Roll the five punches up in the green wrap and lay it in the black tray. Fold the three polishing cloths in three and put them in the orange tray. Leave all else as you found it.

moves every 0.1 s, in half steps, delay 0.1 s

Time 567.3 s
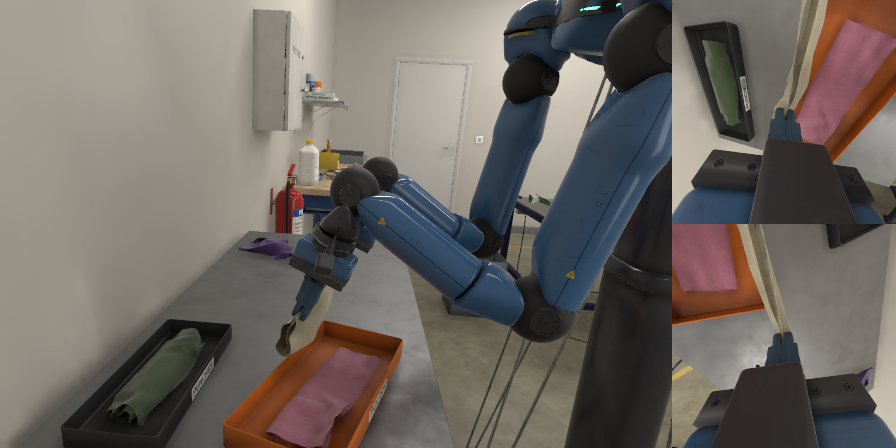C515 R502585465467594510410466527003e586566489 L487585415467594510590534473003e575566394

R506506442500506500500 L495506445500506500500
R504510441500506500500 L495510445499506501500
R506516439499506499500 L495514445499506501500
R506516445499506499500 L496516446500506500500
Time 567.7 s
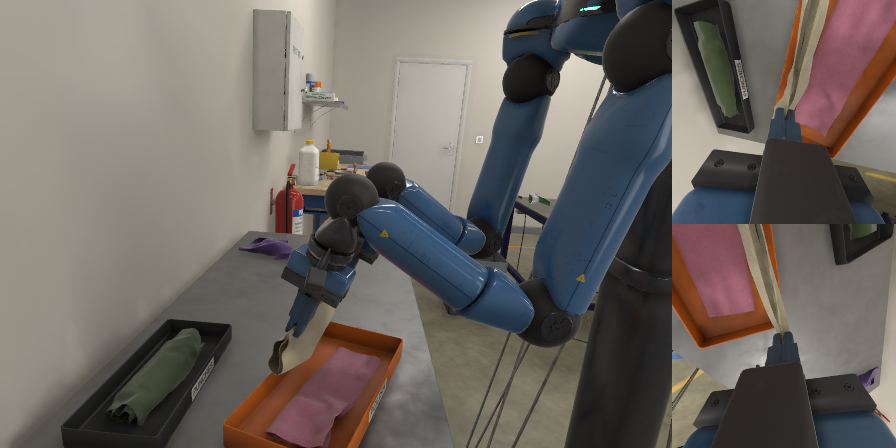C515 R503586452468594512412465532003e583565484 L486586403468594511589534469003e576567391

R505516452500504500500 L496516452500506500500
R502512463 L497514466
R502508474500502500500 L498508479
L501504490
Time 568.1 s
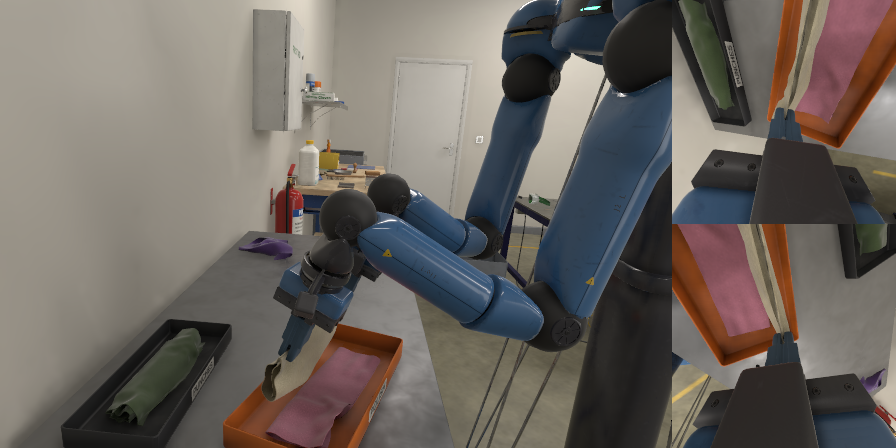C515 R504590441468594513413466534003e581564479 L484590392468594513587534465003e576567389

hold
L500500500500502500500
hold
L500498500
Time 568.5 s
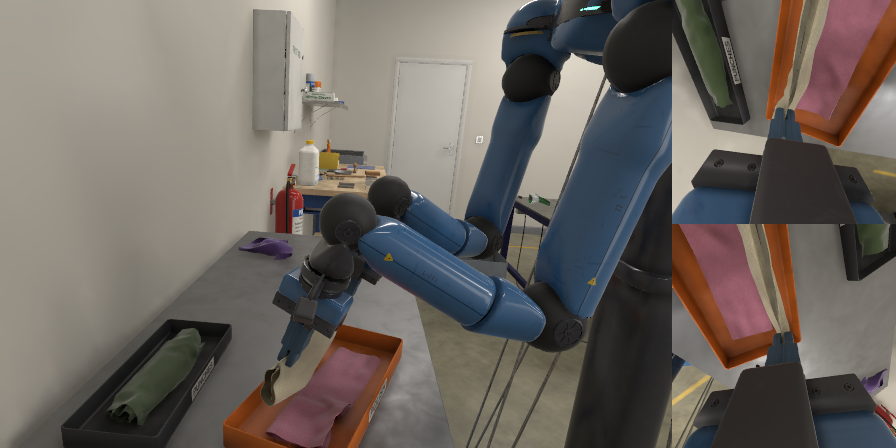C515 R504590440468594513413466535003e581564479 L484590391468594513587534465003e576567388

hold
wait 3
R500502500 L500500500
R500508500 L500508500
R501516499499500501500 L500516500
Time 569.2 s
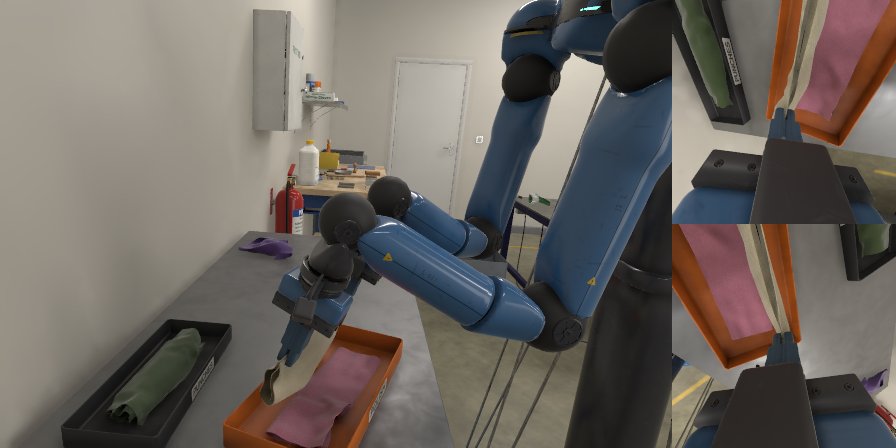C515 R504591440468594513413466535003e581564479 L484590391468594513587534465003e576567388

R500526497 L500524500
R499532499 L500532500500500503500
R499534499500500503500 L499536499
R501534499 L500534497500500503500
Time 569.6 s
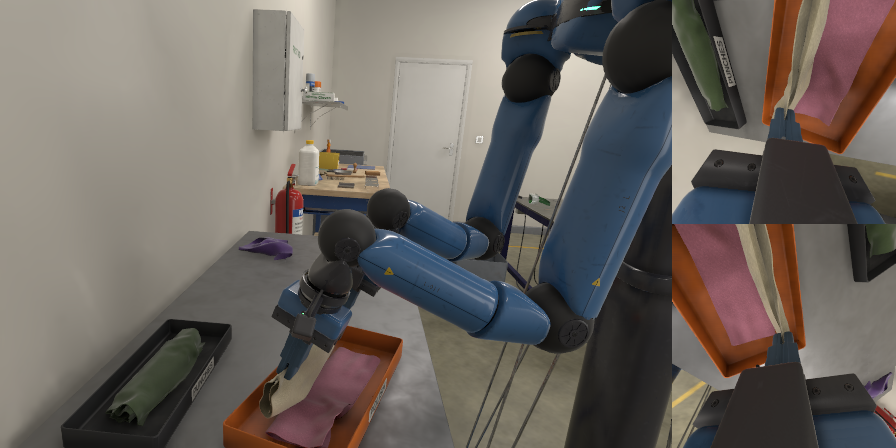C515 R504597440468594513413465535003e582564480 L484597391468594513587535465003e578567389

R504530499501500504500 L506530497501500504500
R508526497501500504500 L508524497503500506500
R514522494502500507500 L513522496503500506500
R518520493502500507500 L520522494502500507500
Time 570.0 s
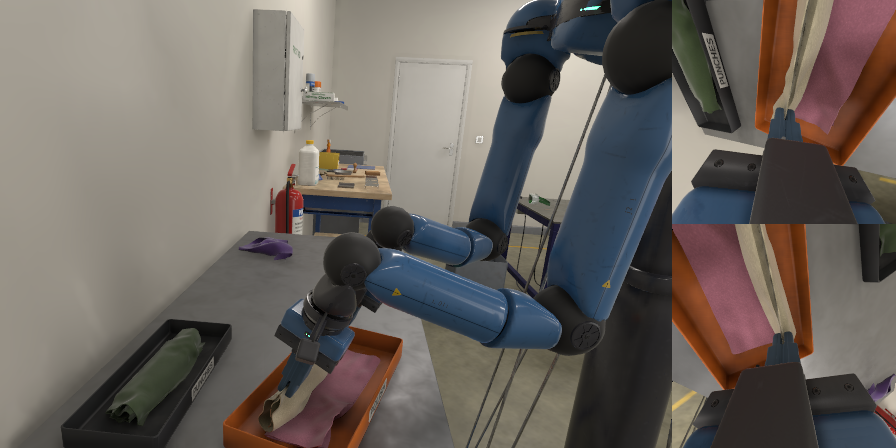C515 R505604439464592514415461535003e586565482 L486604390465592514586538466003e584568389

R521522493503500506500 L522520491502500507500
R522522491503500506500 L522520491503500506500
R525522491501500504500 L522524491501500504500
R525524491500500503500 L525524491501500504500
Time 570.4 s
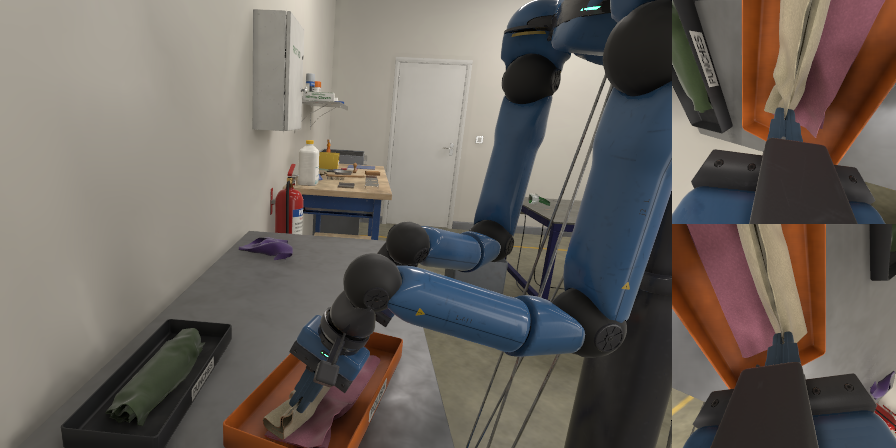C515 R510608437461591515416458534003e589566483 L490608389461591516584542466003e590568389

R522522491500500503500 L524522490
R518516493 L518516493500500503500
R510510496 L511508497
hold
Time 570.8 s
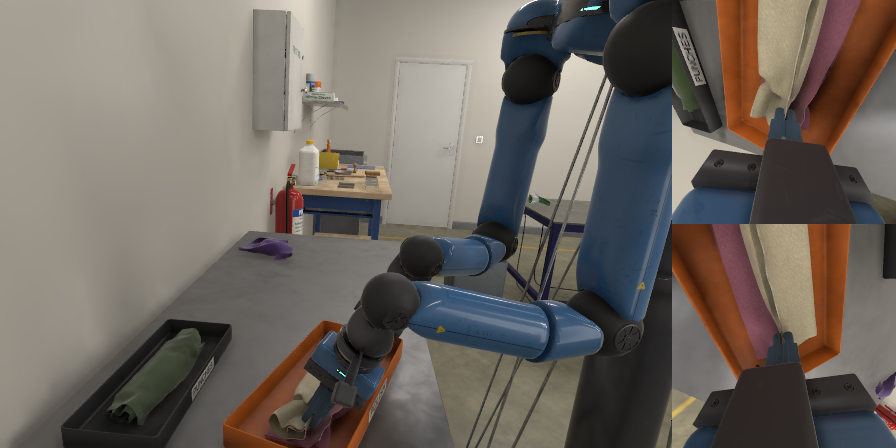C515 R514612435459590516417456534003e592567484 L495612387459590516583544466003e596569390

R500500500
hold
hold
L500500500
R501498499
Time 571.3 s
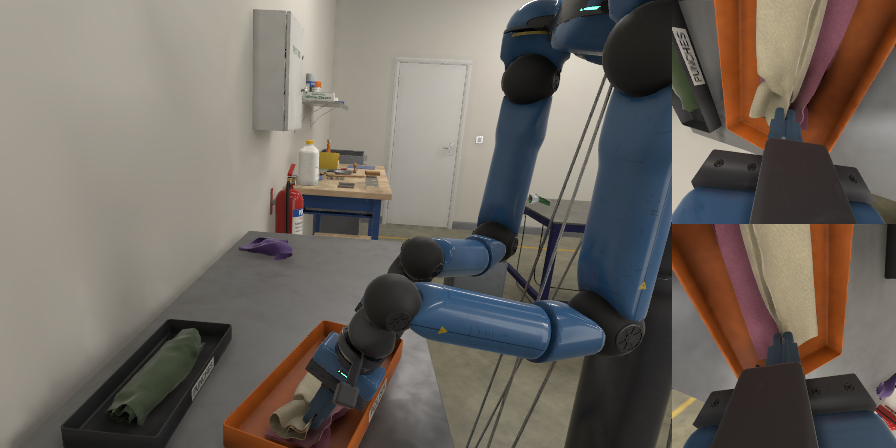C515 R514613435459590516417456534003e592567484 L495612387459590516583544466003e597568390

L500500497
hold
L500500500
hold
R500500500
hold
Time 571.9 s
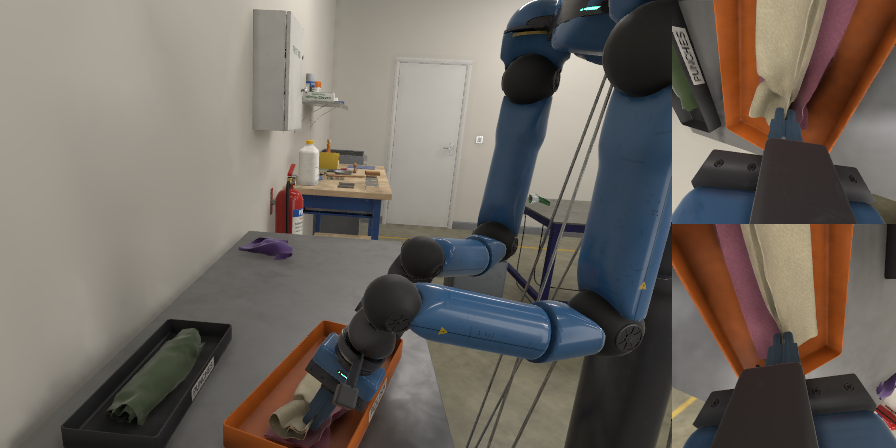C515 R514613435459590516417456534003e592567484 L495612386459590516583544466003e597568390

R504504499503500500500 L503504500
R508506500 L507508498
R507504501 L507506498
hold
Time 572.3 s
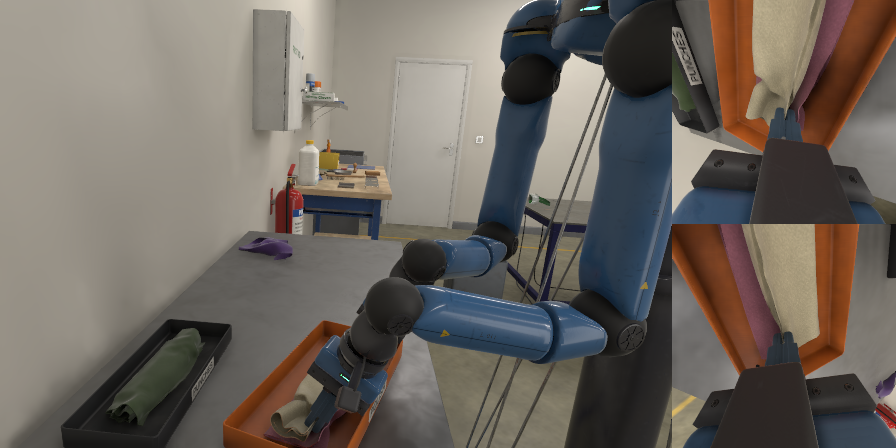C515 R515614435459590517417456533003e593567484 L496614386459590516583544467003e598568390

R500500500
hold
R500500500500500500513 L499500501501500499513
hold
hold
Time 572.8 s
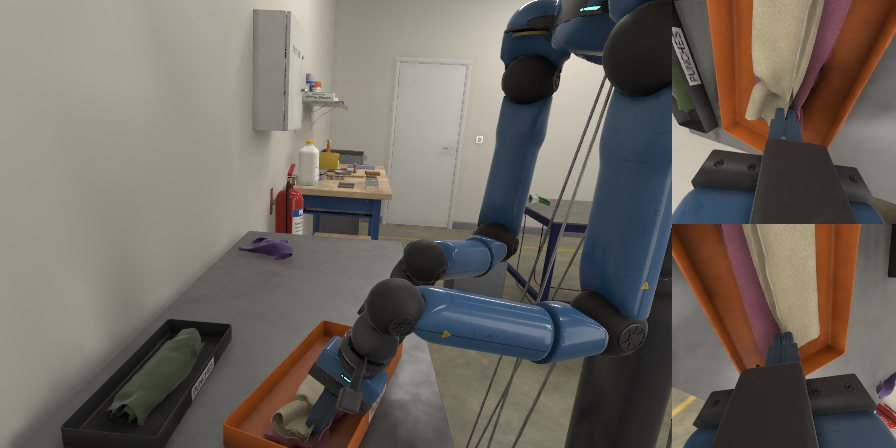C515 R515614435459590517417456533006e593567484 L496614386460590517584544467003e598568390

hold
hold
R501500499 L503500500
L503500500500502500500
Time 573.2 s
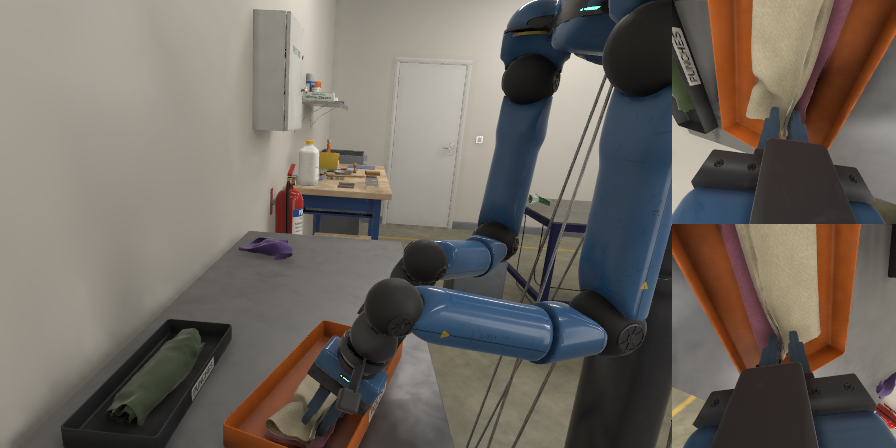C515 R515614435459590517417456533016e593567484 L496614386460590517584544467016e598568390

R504500499499500496500 L503498497500502497500
R507500498497500494500 L506498497497500494500
R508500497496500490500 L508500497494500489500
R511500497494500483500 L511500497494500483500
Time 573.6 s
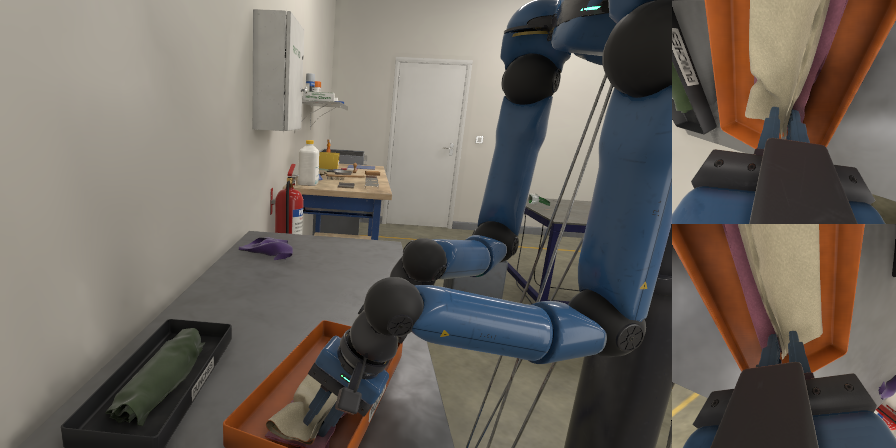C515 R516614435461591516416458534016e593567484 L497614386462591516584542466016e597568390

R513500496493500482500 L514500494493500482500
R514500494493500482500 L514500494493500482500
R514498494494500483500 L513500496495500485500
R511496494496500487500 L511498497496500487500
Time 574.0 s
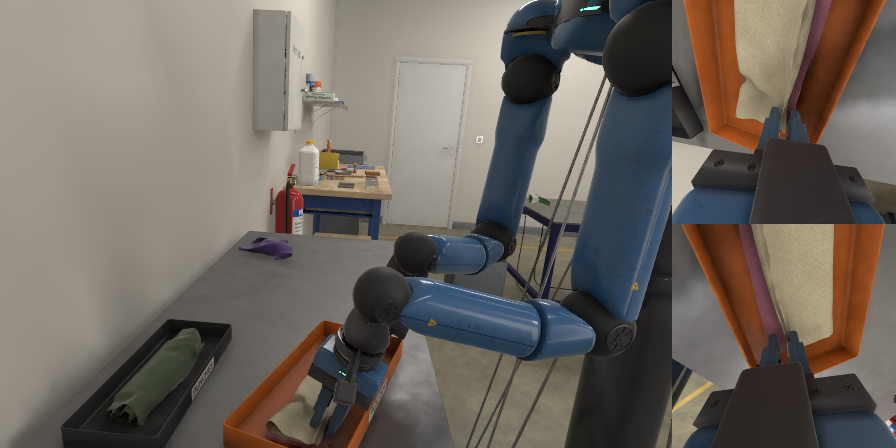C515 R519614434473596511411471536016e591567484 L499614385474596511589529464016e593569389

R507490496497500492500 L508490497497500492500
R506482497 L506482497499500496500
R507472498499502499500 L506472497
R506466500 L506464497499500499500
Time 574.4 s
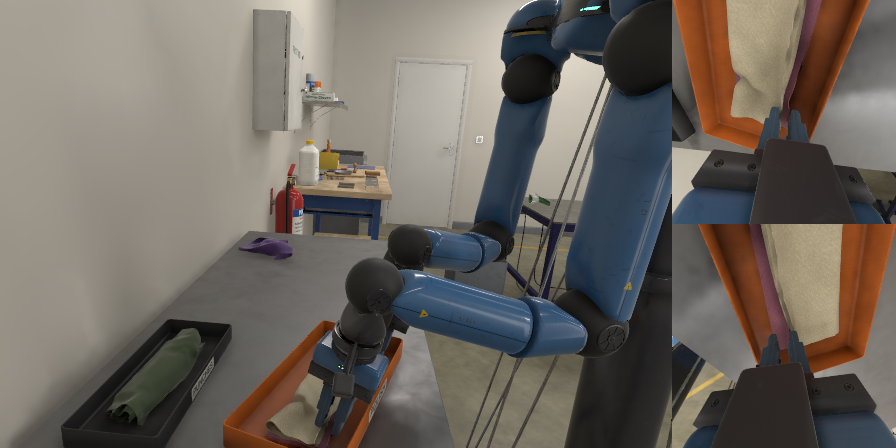C515 R521611433480598508409478536016e589566483 L501611384480598509590522463016e591568389

R503468500499500499500 L504468499
R501474499 L503476500
R501484499 L500484500
hold
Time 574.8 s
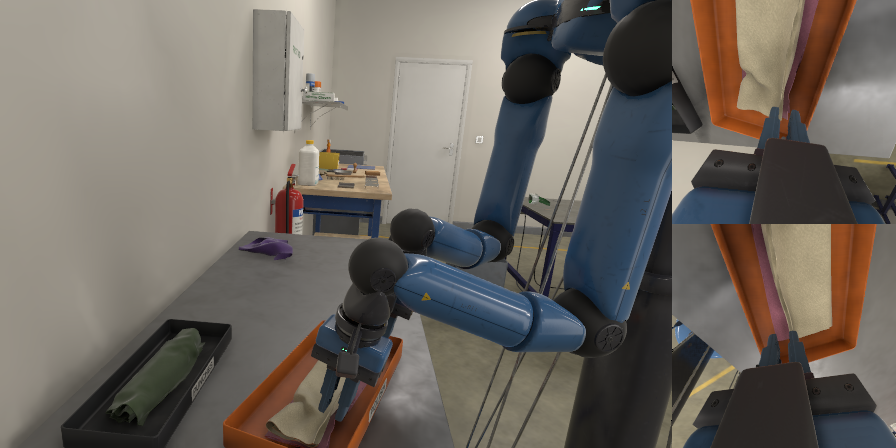C515 R522605432481598508409479537016e589566482 L502605384481598508591521463016e590568389

hold
hold
R497482503501498501500 L500482503500498500500
R493462507 L500464506500496503500
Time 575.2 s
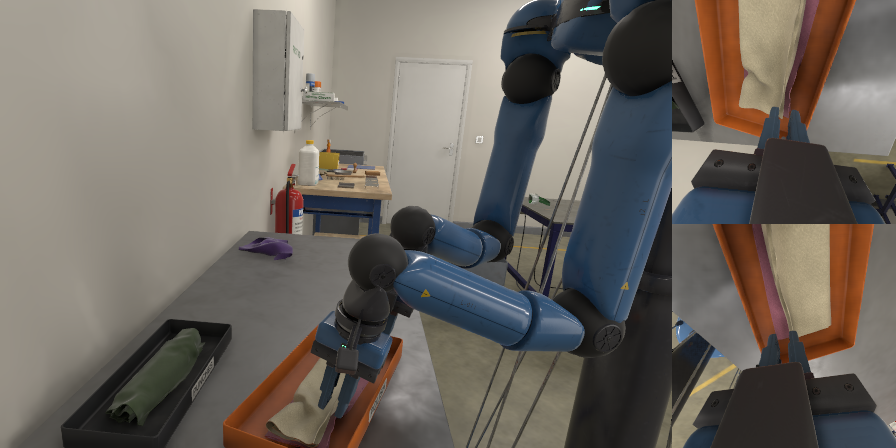C515 R522604432481598508409479537016e588566482 L502604384481598508591521463016e589568389

R490450510501498504500 L497452509501496504500
R486448514503496506508 L499450513501494504508
R481458526503496506500 L498456520500492503500
R475468540503496506500 L499468527501492501500
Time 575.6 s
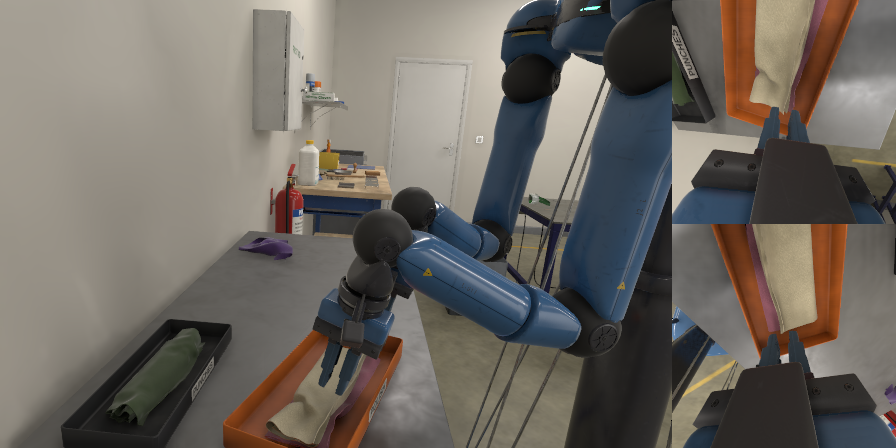C515 R519593435477597509409475534016e587565481 L502594386477597508591524468016e587568389

R469474559503496508500 L499474538501492501500
R460476573504494510500 L500474550500490500500
R455478587504494510500 L500476558500488500500
R454478594503494511500 L500478561501488501500
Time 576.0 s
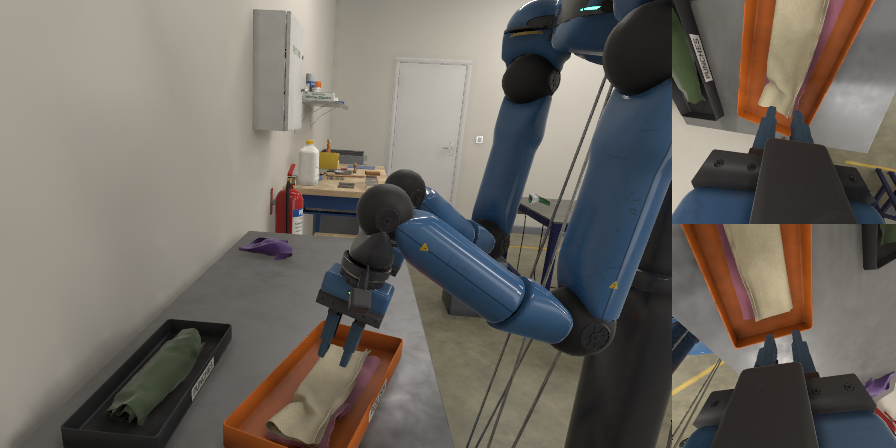C515 R511588449471595510410469530024e587566486 L501588395476597506593524474024e586568390

R454480597503494511500 L500482561501490501500
R457482594504494510500 L500484558500492500500
R461486584504496510500 L500486552500492500500
R466488573504496510500 L498488545501492501500
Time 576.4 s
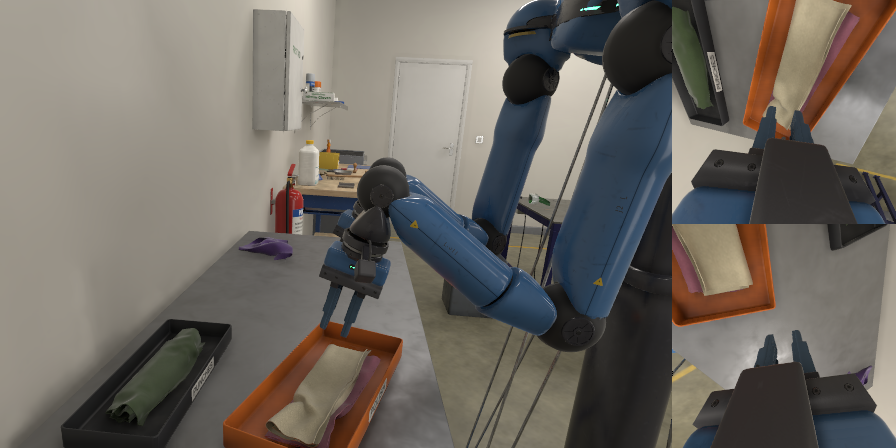C515 R503584467464593510411463525024e588567490 L501584407475597505595525481024e584568392

R474492553 L499492533
R484494534501500504500 L502496521501498499500
R490496516 L502498510501498499500
hold
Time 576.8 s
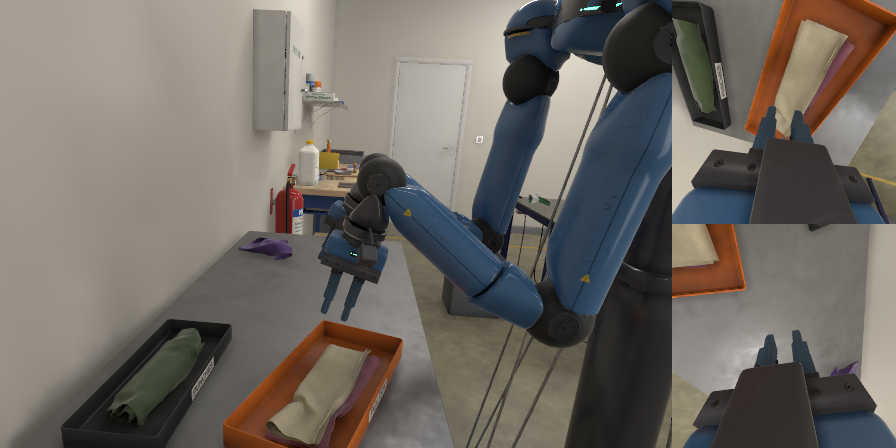C515 R497582480460591511412458523024e588567493 L501582415475597504596525485024e582568393

hold
R501500499
hold
B500494500
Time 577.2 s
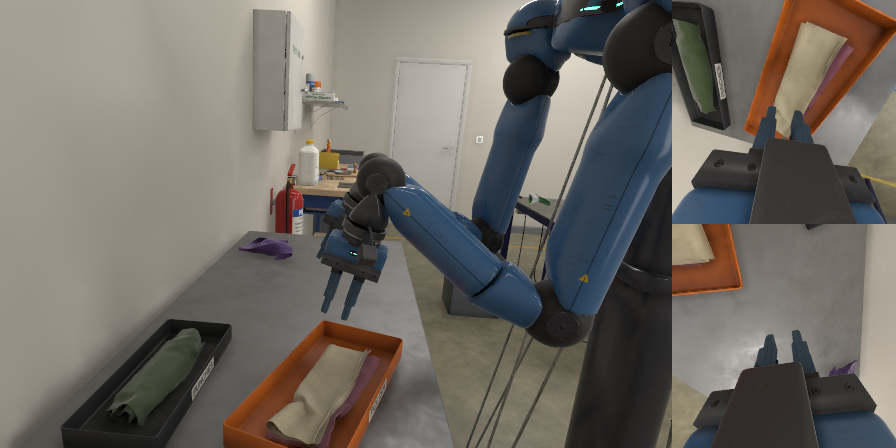C515 R497582480460591511412458523024e588567493 L501582415475597504596525485024e581567393

B501483500
B501470500
B502460500
B502452500
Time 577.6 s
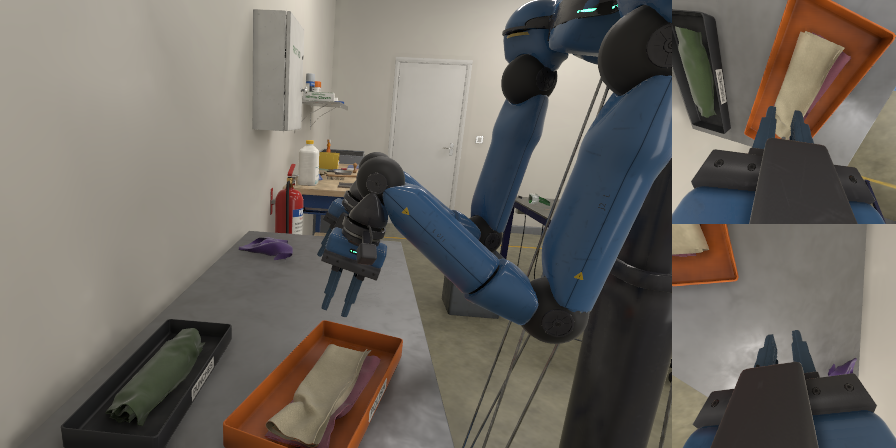C515 R497582485460591512412458523024e588567499 L502583420475597505596525486024e582567400

L500498508 B502447500
B502445500
B502446501
B502451501
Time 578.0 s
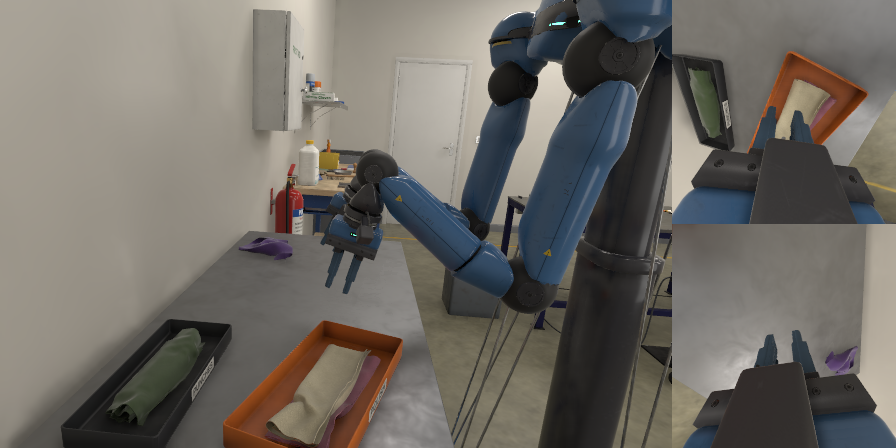C515 R498582510460591511412458523024e590567522 L503582445475597504596525485024e583567423

B502457500
B502466500
B501477500
B500490500
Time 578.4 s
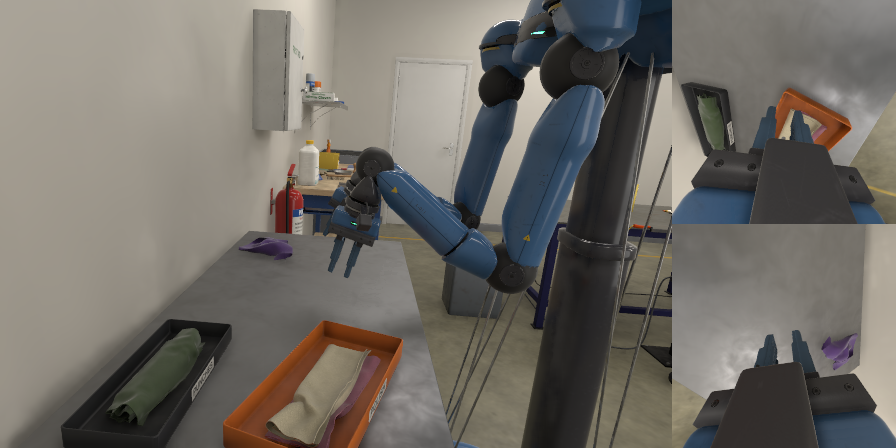C515 R499582529459591511412458523024e590567541 L504582464475597504596525485024e584567442

hold
hold
hold
hold
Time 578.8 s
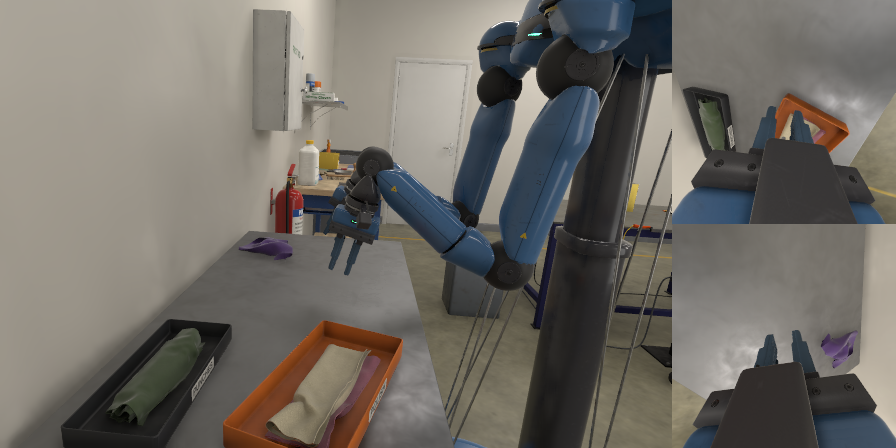C515 R499582530459591511412458523024e590567543 L504582465475597504596525486024e584567444

hold
hold
hold
hold
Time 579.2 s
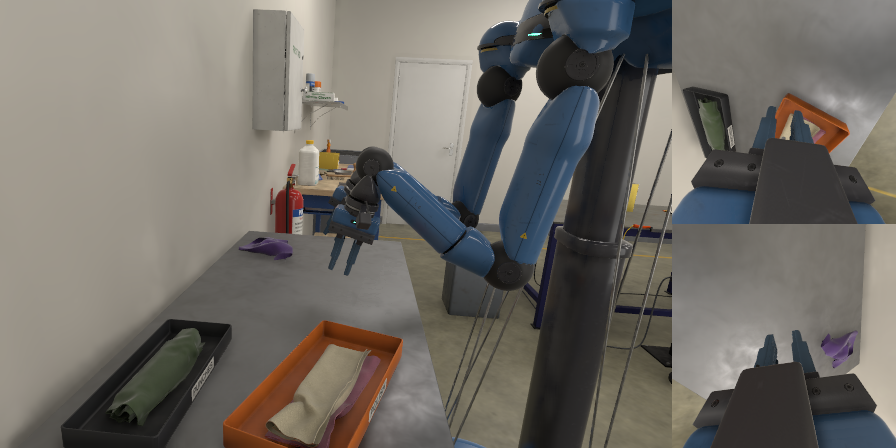C515 R499582532460591511412458523024e590567544 L504582466475597504596525485024e584567444

hold
R496502513500500503500
R491506533502502507500
R484512557503502511500
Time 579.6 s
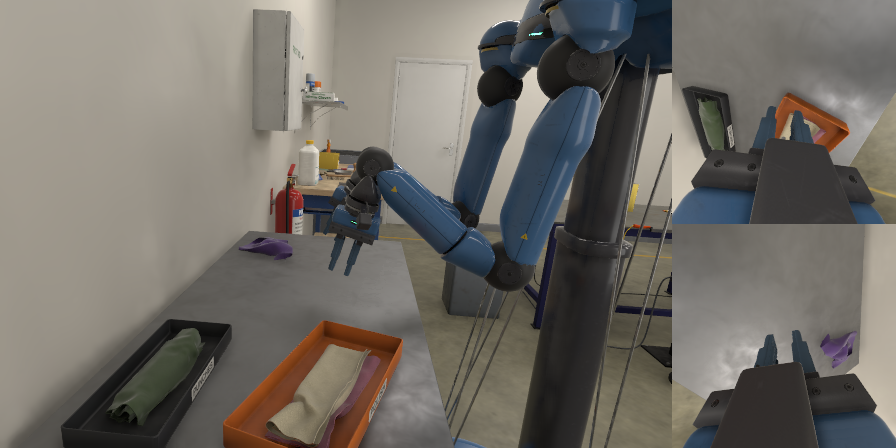C515 R498583533458590511413457523024e592567544 L504582465475597504596525486024e584567444

R479514574503502514500
R473518585505504515500
R471520591506504520500
R471522591506502520500
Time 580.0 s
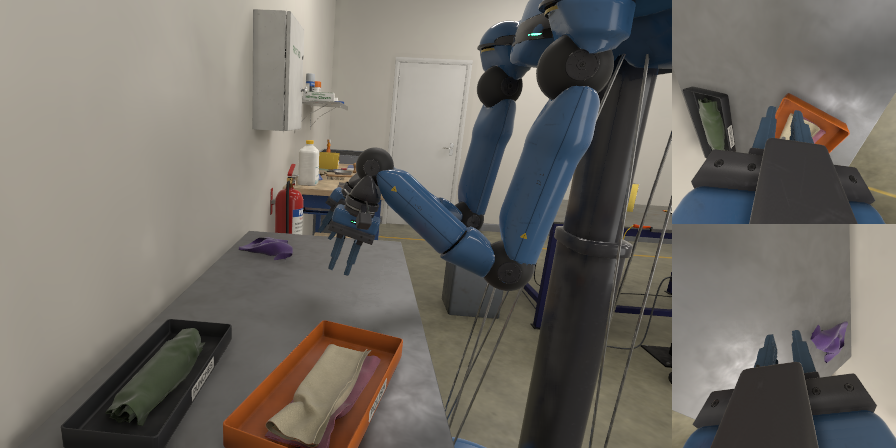C515 R493586550449585515419447524024e597568547 L504582466475597504596525485024e584567444

R472524587505502518500
R471528583506500517500
R469530581506498517500
R469536581505496518500
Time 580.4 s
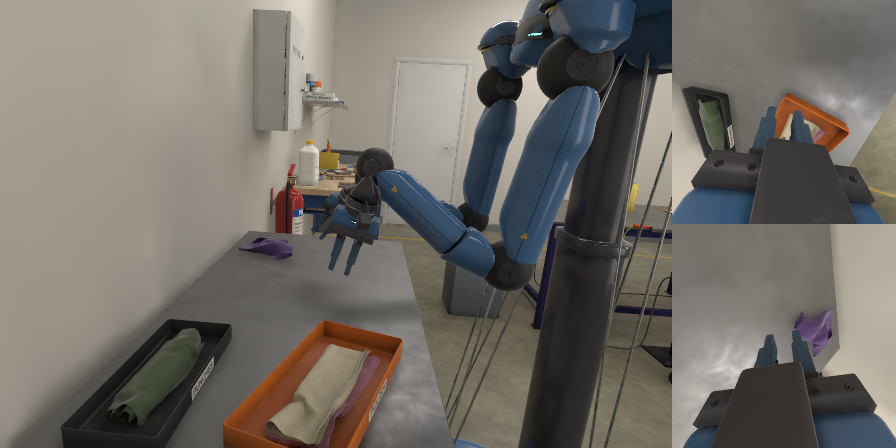C515 R487592568438577518426436522024e599568549 L504582466475597504596525485024e584567444

R468540580505494518500
R469540576506494517500
R472536567505496515500
R478528551503496511500
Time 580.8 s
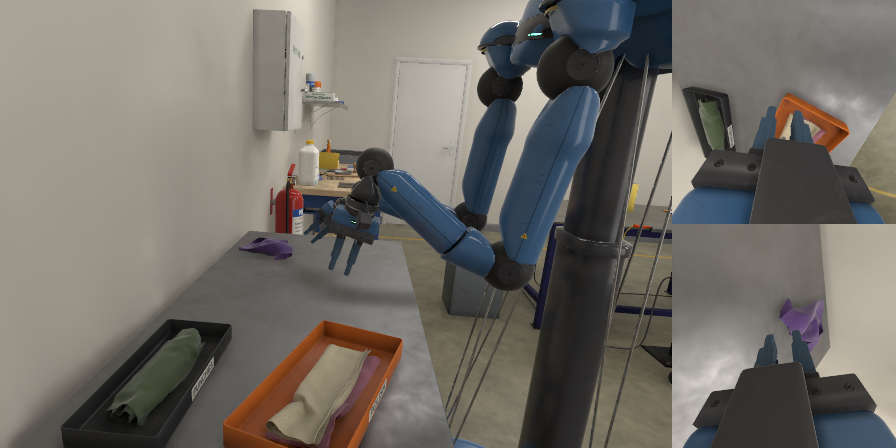C515 R481600584430569518433428517024e598568550 L504582466475597504596525485024e584567444

R487520534503496506500
R493508516501498504500
hold
hold
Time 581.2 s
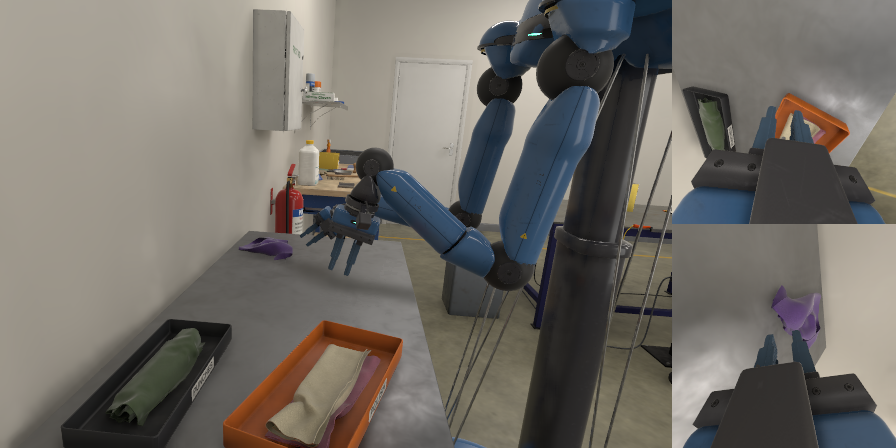C515 R477604592425564517437423514024e596568552 L504582466475597504596525485024e584567444

hold
hold
R499502501497502500500
R500502503493506502500
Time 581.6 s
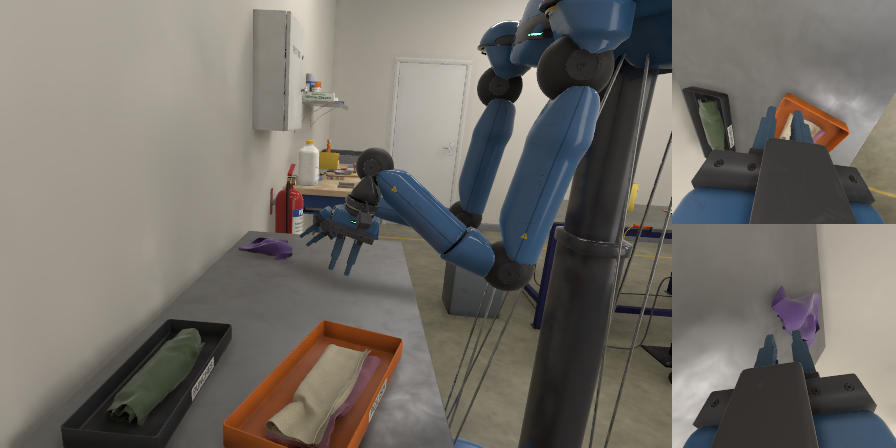C515 R477604592425564517438423515024e596568552 L504582466475597504596525485024e584567444

R499500504490508502500
R500498506487510502500
R500498508484514502500
R500500508483516503500
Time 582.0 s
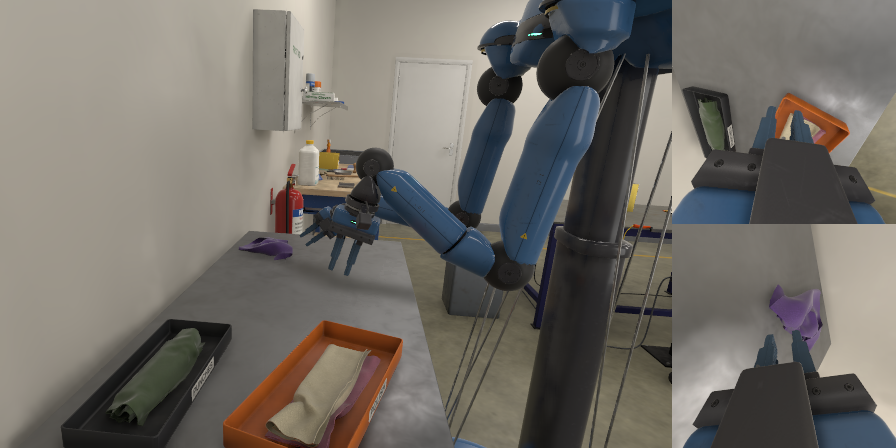C515 R477604593425565517440424525024e595568553 L504582466475597504596525485024e584567444

R500500508482516505500
R499498510479518505500
R500498511476518505500
R500500511475520503500
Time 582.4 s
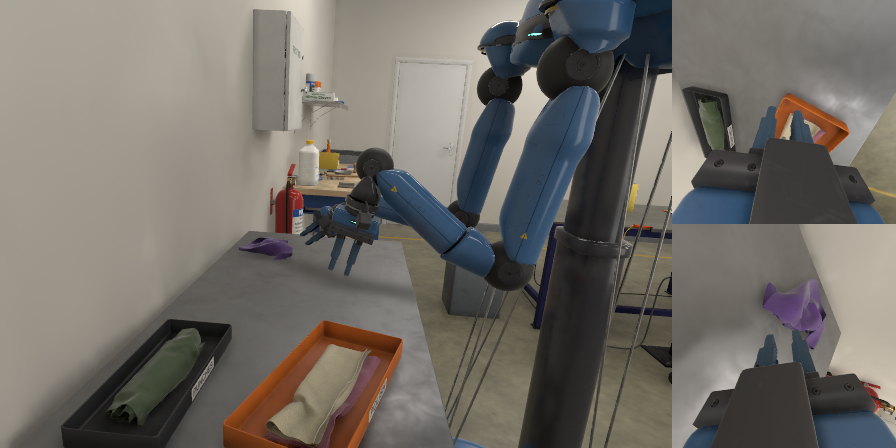C515 R477604595426565517447428544024e594568553 L504582466475597504596525485024e584567444

R499500513475522503500
R499500513473522505500
R499500513473522505500
R499500513473522505500
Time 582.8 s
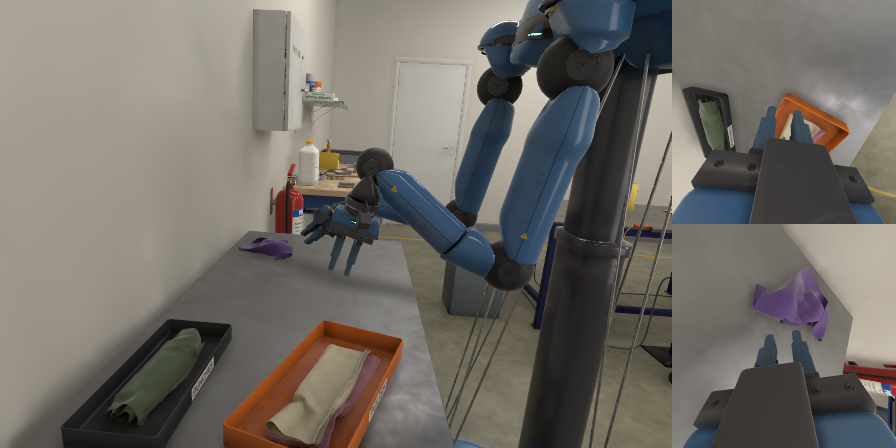C515 R477604598426565516458437566024e593567554 L504582466475597504596525485024e584567444

R499500513473522505500
R499500513473522505500
R499500513476522505500
R499500513476520505500
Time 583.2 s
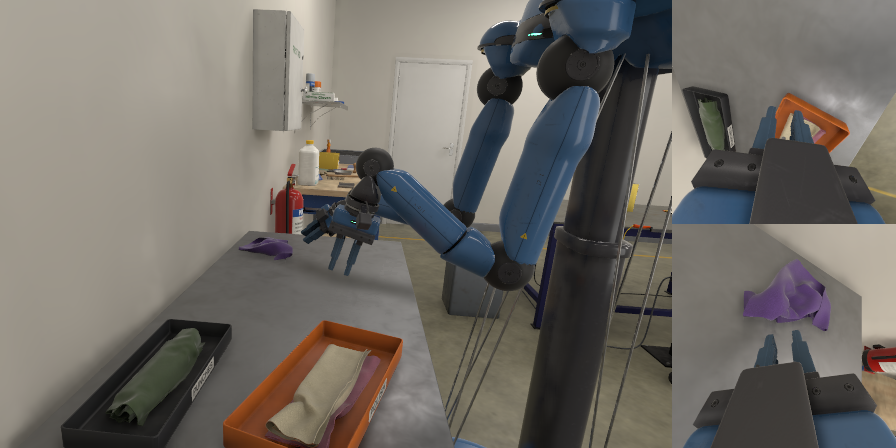C515 R477604600426566515473451583024e591567555 L504582466475597504596525485024e584567444

R499500513476520505500
R499498513476520505500
R499500510477520503500
R497502511476520502500
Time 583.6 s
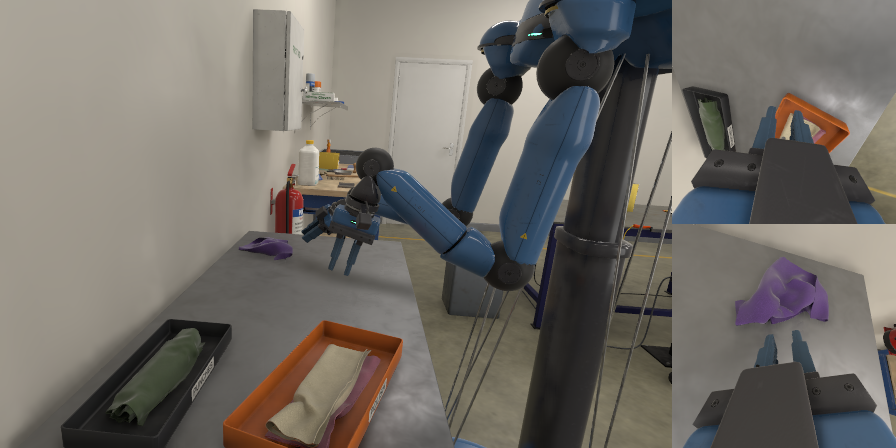C515 R476604603426566514489467594024e590567557 L504582466475597504596525485024e584567444

R499502513475520503500
R497500514475520503500
R497500514475520503500
R497502514475522503500
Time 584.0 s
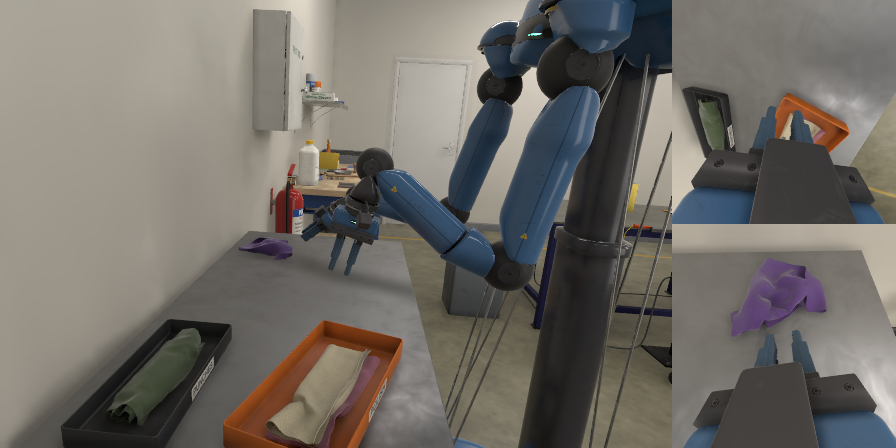C515 R476605606426566513504485599024e588566558 L504582466475597504596525485024e584567444

R499504513473522505500
R497502514473522505500
R496502516475522503500
R496502513475522503500
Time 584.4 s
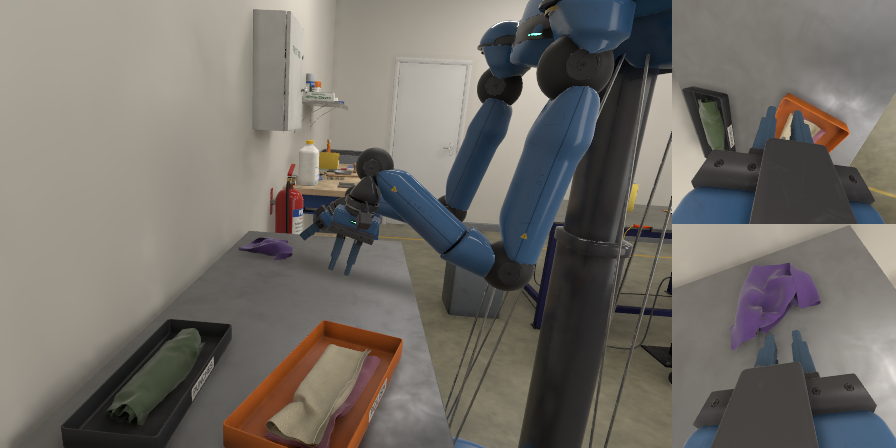C515 R475606610426567512523508597024e586565561 L504582466475597504596525485024e584567444

R496502513475522503500
R496502513475520503500
R496504513475520503500
R496504513476520502500
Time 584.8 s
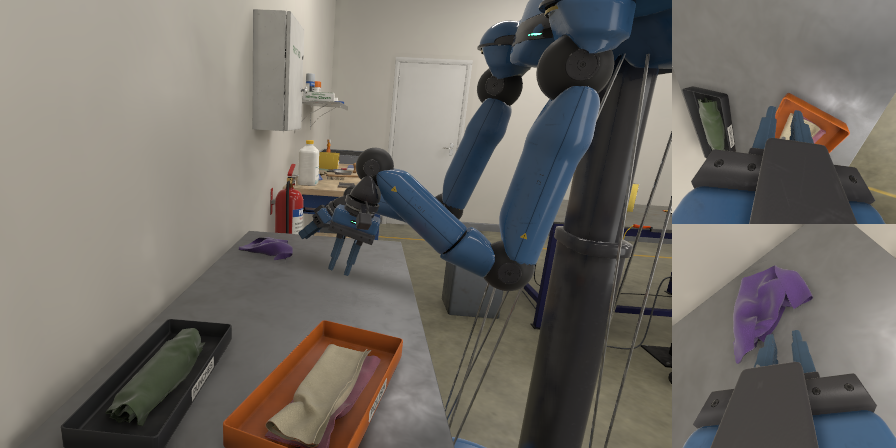C515 R474606612427567511536525590024e585565562 L504582466475597504596525485024e584567444

R496504510476520502500
R493502510477520503500
R493504510477520503500
R492506509475520503500
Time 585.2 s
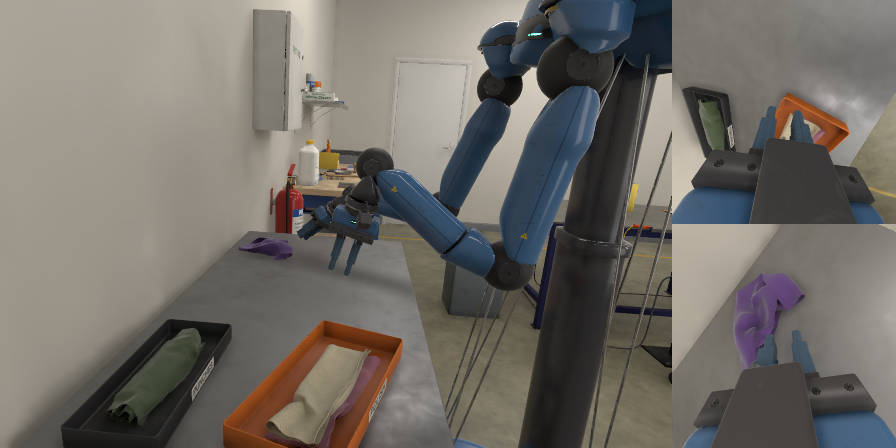C515 R473607615427567510548541577024e582564564 L504582466475597504596525485024e584567444

R490506510475522503500
R489506512475522503500
R487508510473522502500
R487508510473522502500
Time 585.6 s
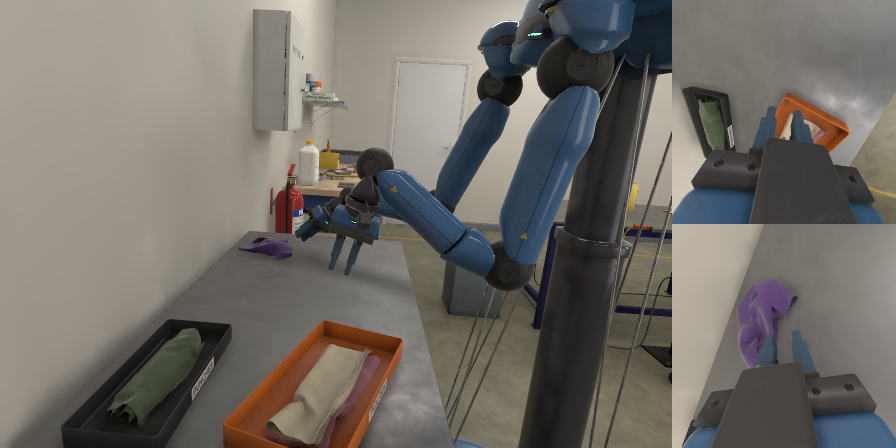C515 R471609617427567509558556559024e580563566 L504582466475597504596525485024e584567444

R486506512475522503500
R487508510475522503500
R486508509475522503500
R486508509476522502500
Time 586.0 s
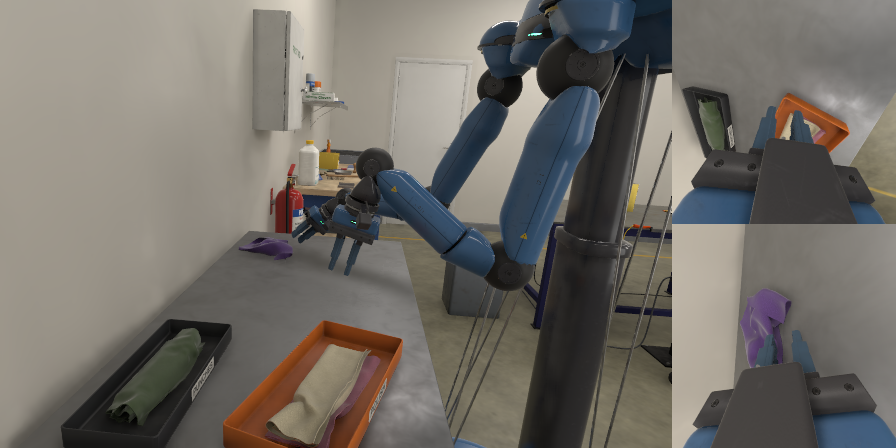C515 R467611619426567508565567536024e576561569 L504582466475597504596525485024e584567444

R486508509476520502500
R486508509479518502500
R489508509482516502500
R489506506482514502500
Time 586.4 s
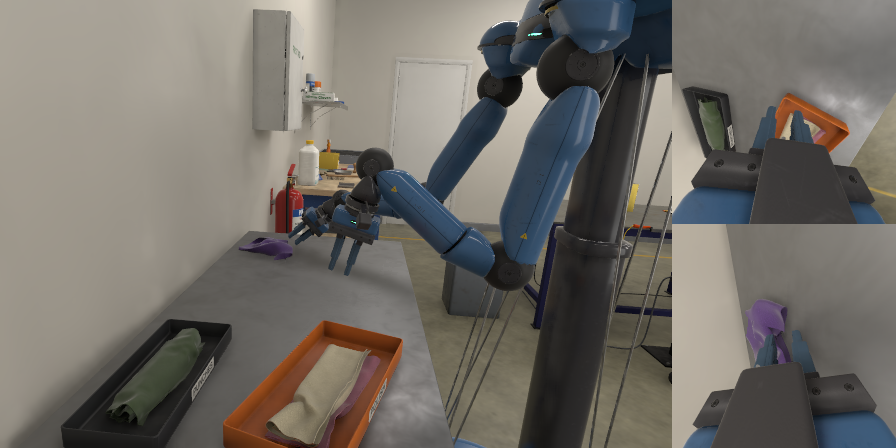C515 R464613621426567507568572513024e572559572 L504582466475597504596525485024e584567444

R490506504484514502500
R492502506487512502500
R493502504490508502500
R497504503493506502500
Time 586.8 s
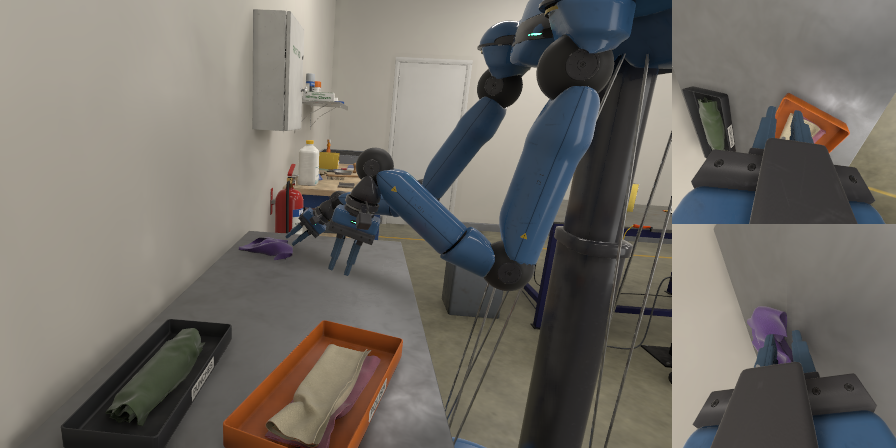C515 R462614622426567506567574499024e570557574 L504582466475597504596525485024e584567444

R499502501494504500500
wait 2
R500500500
hold
R499500499501500499500
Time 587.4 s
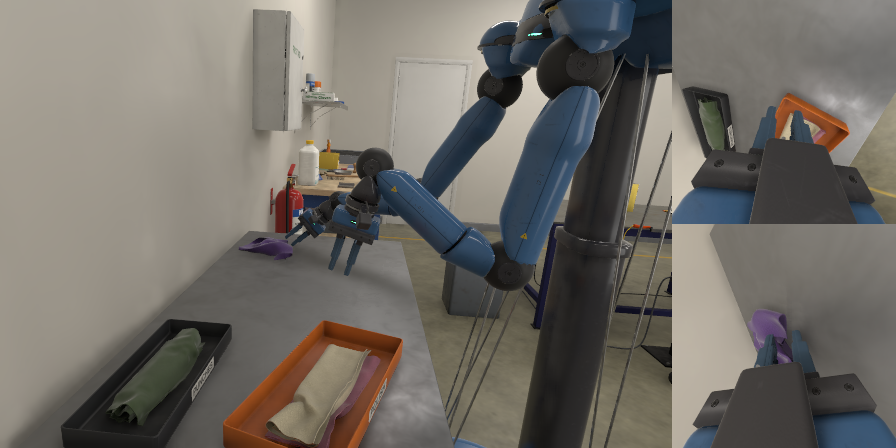C515 R462615623426567506567574495024e569556575 L504582466475597504596525485024e584567444

R494502500500500492500
R489504503498500482500
R487504504500500477500
R489504503498500479500
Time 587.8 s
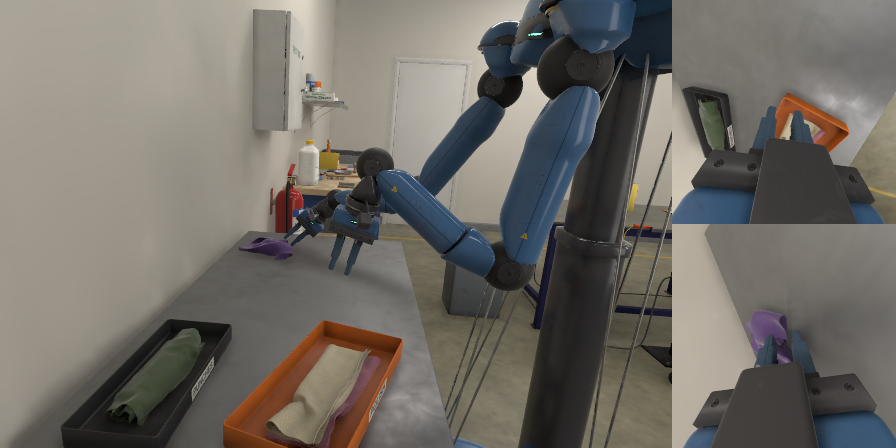C515 R460615623431572506572569494024e565554576 L504582466475597504596525485024e584567444

R493504502498502487500
hold
hold
hold
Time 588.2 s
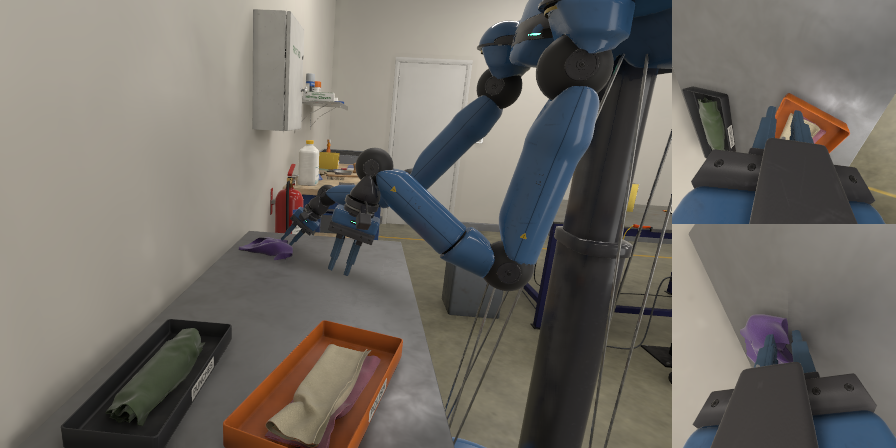C515 R459616623439579506578562493024e560550578 L504582466475597504596525485024e584567444

R500498500
hold
R499500501
R499500501
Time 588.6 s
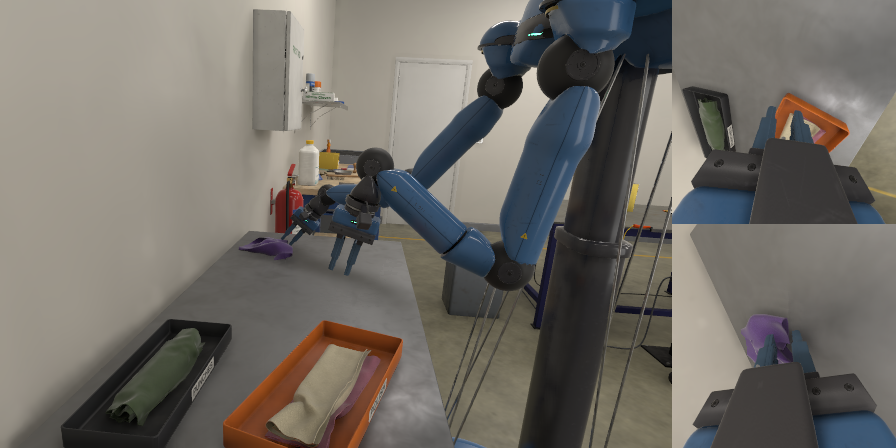C515 R459616623438579506578562493024e560550578 L504582466475597504596525485024e584567444

hold
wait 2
R500500500
hold
R500502500500498500500
